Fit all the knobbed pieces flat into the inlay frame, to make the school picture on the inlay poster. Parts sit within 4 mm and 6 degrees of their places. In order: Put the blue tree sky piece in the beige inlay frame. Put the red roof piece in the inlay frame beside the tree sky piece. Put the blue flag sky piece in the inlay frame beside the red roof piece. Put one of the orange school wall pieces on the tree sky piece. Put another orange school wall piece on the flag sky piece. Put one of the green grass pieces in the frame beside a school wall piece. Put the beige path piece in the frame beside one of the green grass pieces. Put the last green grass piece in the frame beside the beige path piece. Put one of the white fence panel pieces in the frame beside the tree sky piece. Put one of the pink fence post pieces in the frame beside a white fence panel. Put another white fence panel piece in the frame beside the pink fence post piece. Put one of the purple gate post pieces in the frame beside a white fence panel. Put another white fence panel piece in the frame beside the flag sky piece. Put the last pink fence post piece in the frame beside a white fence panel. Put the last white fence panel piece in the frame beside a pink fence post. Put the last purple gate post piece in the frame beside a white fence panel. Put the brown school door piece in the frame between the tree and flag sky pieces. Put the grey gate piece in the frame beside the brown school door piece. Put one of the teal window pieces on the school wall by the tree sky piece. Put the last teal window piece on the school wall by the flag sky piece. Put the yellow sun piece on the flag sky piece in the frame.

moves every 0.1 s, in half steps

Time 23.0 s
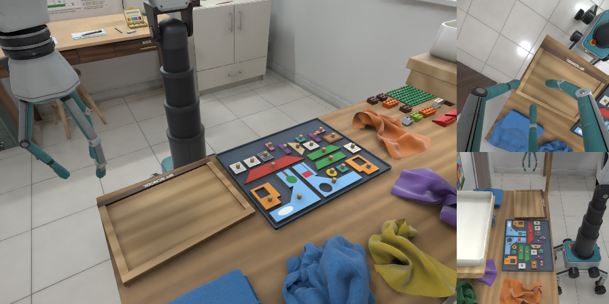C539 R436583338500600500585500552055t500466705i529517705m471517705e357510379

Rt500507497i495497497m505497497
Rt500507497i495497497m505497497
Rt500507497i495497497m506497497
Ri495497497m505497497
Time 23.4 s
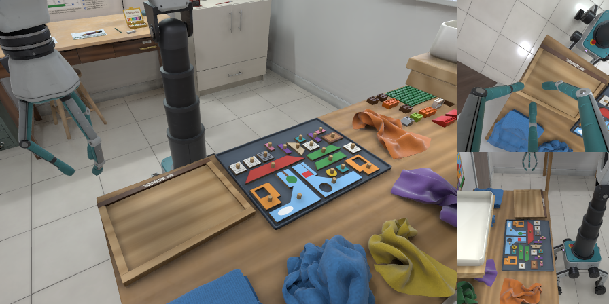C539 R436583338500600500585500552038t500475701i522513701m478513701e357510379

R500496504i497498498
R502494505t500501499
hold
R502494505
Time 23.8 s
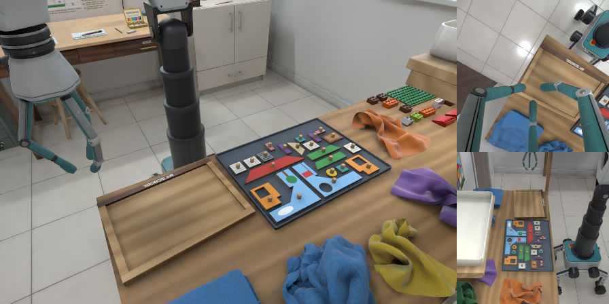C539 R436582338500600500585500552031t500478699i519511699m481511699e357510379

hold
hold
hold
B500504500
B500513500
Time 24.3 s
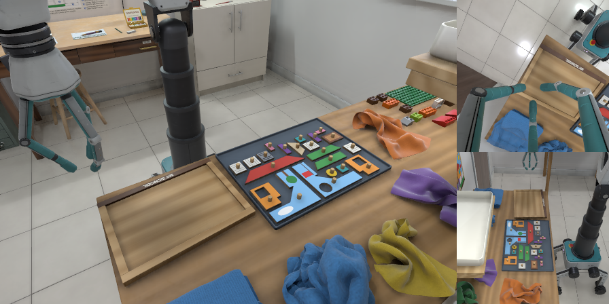C539 R436582339500600500585500552031t500478699i519511699m481511699e357510379

B500526500
B500540500
B500551500
B500559500
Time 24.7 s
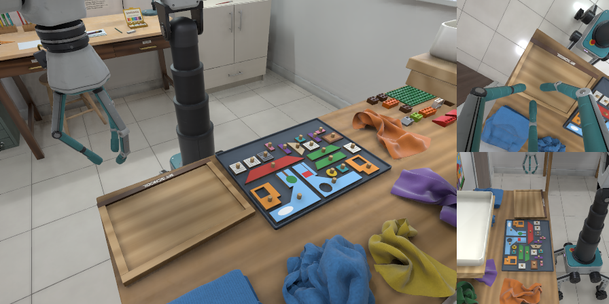C539 R448582346500600500585499552031t500478699i519511699m481511699e371510387

B500563501
B500564501
B500562500
B500557500
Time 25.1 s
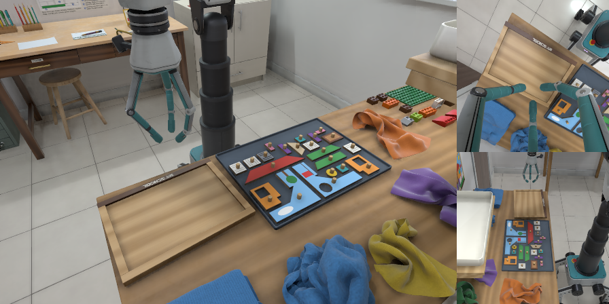C539 R474582361500600500585500552031t500478699i519511699m481511699e394510401

B500550500
B500541500
B500530500
B500518501
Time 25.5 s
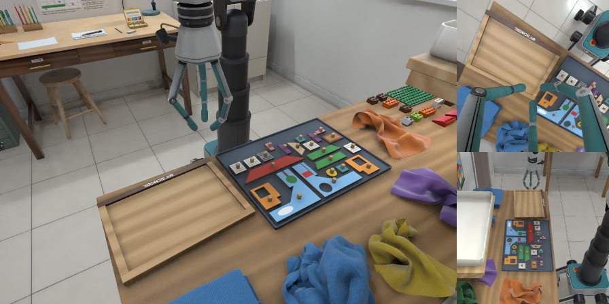C539 R489582371500600500585500552031t500478699i519511699m481511699e409510411

hold
hold
hold
hold
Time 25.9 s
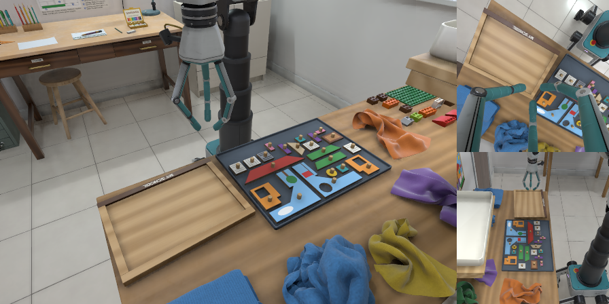C539 R489582371500600500585500552031t500478699i519511699m481511699e410509412

hold
hold
hold
hold
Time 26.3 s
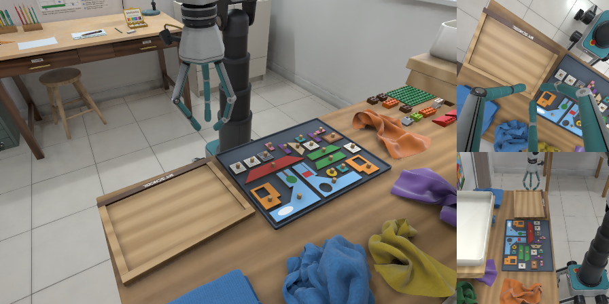C539 R490582371500600500585500553031t500478699i519511699m481511699e411510412

hold
hold
hold
R501504503e497510503
R501520503e498530504
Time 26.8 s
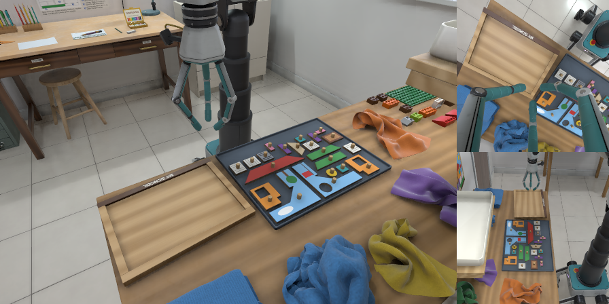C539 R490583371500600500585500552031t500478699i519511699m481511699e411510412

R501538503e498550504
R501556503e498566504
R501568503e498574504
R501568503e498574504
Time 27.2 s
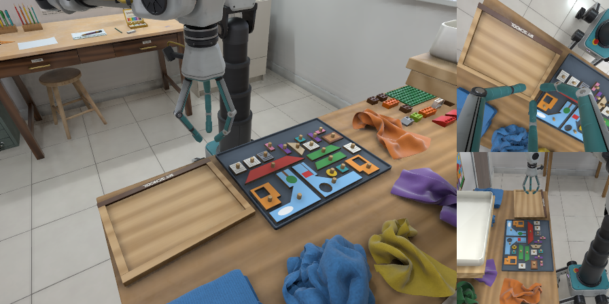C539 R490592371500600500585500552031t500478699i519511699m481511699e411519412

R500562504e499570502
R500558504e499568502
R500556504e497564501
R501556503e498566499
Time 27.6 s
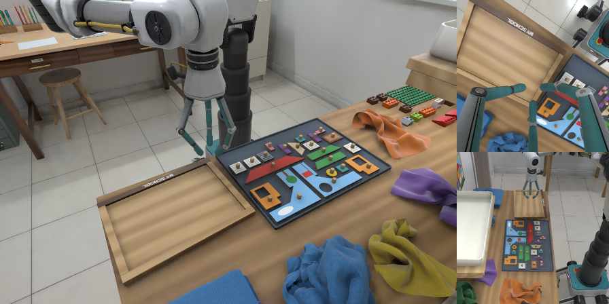C539 R490601371500600500585500552031t500478699i519511699m481511699e411530412

R501548503e498564499
R501534503e498556499
hold
hold
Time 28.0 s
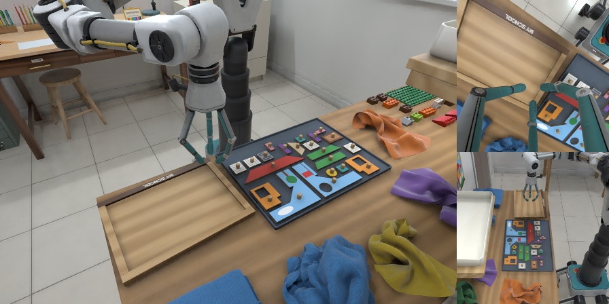C539 R490607371500600500585500552031t500478699i519511699m481511699e411539412

hold
hold
hold
R508502502500494500500t500501500i499499500m501499500
R520506500500488500500
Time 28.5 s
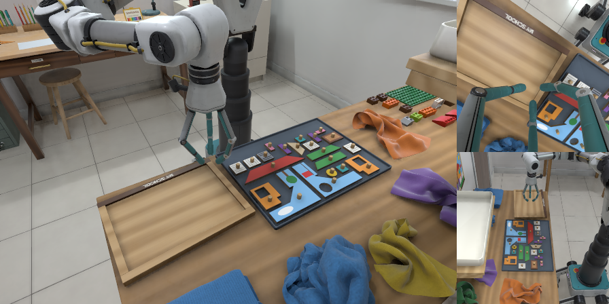C539 R490607371500600500584500554030t500479699i519511699m482511699e411539412

R547516499500478500500t500508498i489494497m511494497
R572528496500468500500t500501500i499499500m501499500
R599538495500462500500t500504499i494497499m505497499
R613544492498458499500t500514496i483490494m517490494
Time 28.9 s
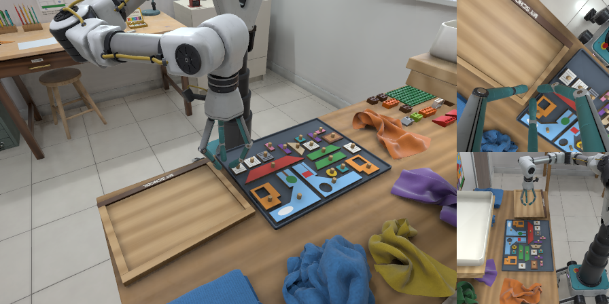C539 R501612370500600501575499567018t500483698i513507698m487507698e419545408

R622546494498458499500t500501500i498499500m502499500
R624546493497458501500t500496502i506504502m494504502
R626548494497458501500m490507504
R627548492498458499500i505503502
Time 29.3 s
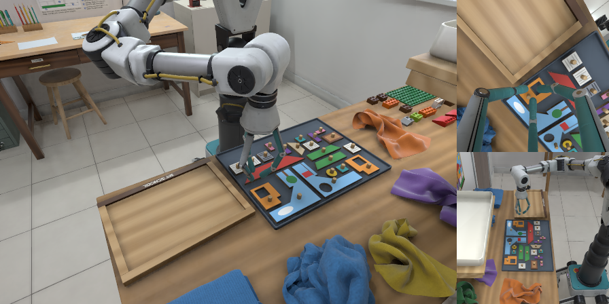C539 R520620369500600501557500582020t500483699i514508699m486508699e436552403

R624546493498458499500
R624542493498458499500
R618540492498458499500
R606538494498458499500
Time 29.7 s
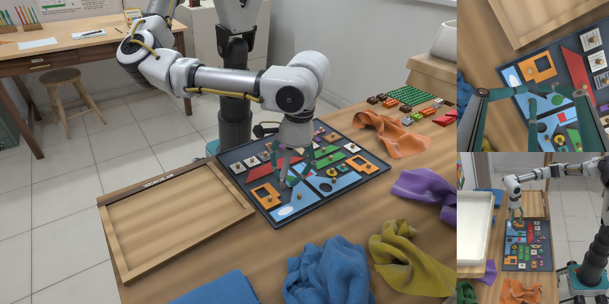C539 R539627367500600501537499593022t500483699i515509700m485509700e454557400

R580534497498464499500
R553530500498474499500
R529520500498484499500
hold
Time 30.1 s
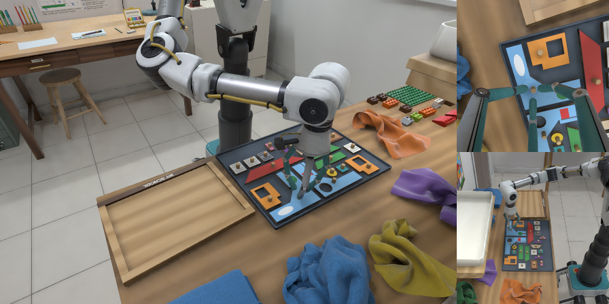C539 R548632367499600500524500597022t500483699i515509700m485509700e465558399

hold
hold
hold
R500514504t500502500i497498500m503498500
R500528504t500504500i495497500m504497500
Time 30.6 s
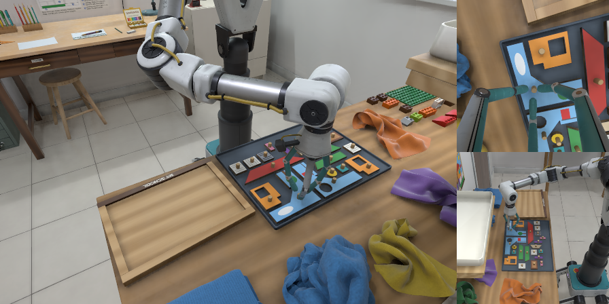C539 R548633367500600500523500597019t500484699i513508700m486508700e465558399

R500532504t500504500m505497500
R500522504t500504500i495497500m505497500
Rt500504500i499500500
Rt500503499i494497498m505497498
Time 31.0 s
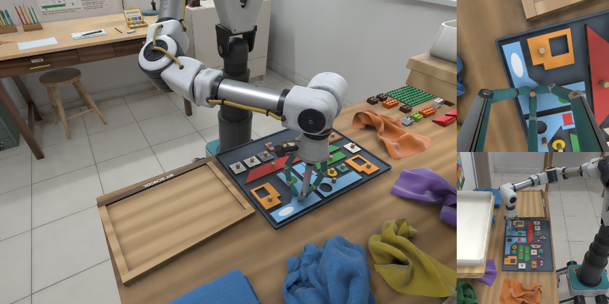C539 R548637367500600500523500597010t500488700i510506700m491505700e465560400

R499500502t500508496i488493494m512493494
R499498502t500513494i481489491m518489491
R499488502t500513495
R499474502i483490492m517491492
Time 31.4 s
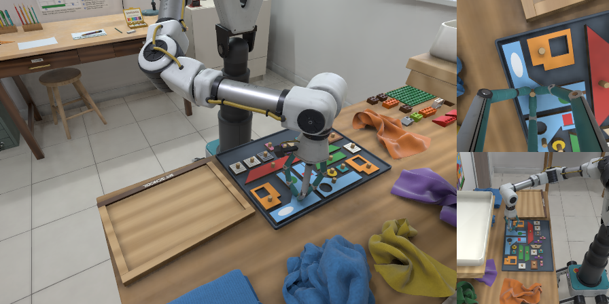C539 R548636367500600500523500597007t500489698i508505699m492504699e465560400

R499456502
R495444502
R475440497
R451444493500498500500
